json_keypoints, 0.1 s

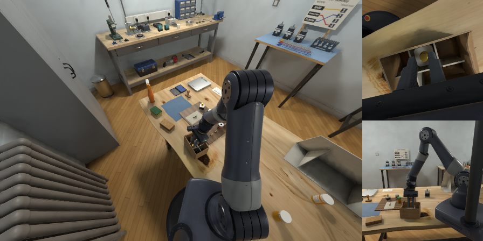R 382 197 100, -23 24 -94, 72 69 0, 21. Base. Camera 13 175 810, 58 17 -79, 28 -96 0
{"arm": {"points": [409.7, 167.8, 213.1, 367.3, 182.5, 99.9, 397.1, 210.9, 99.9]}, "base": [0.0, 0.0, 0.000]}

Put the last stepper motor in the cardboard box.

{"arm": {"points": [416.9, 168.3, 251.5, 374.4, 180.7, 137.2, 413.3, 212.5, 137.2]}, "base": [0.1, -0.1, 0.001]}
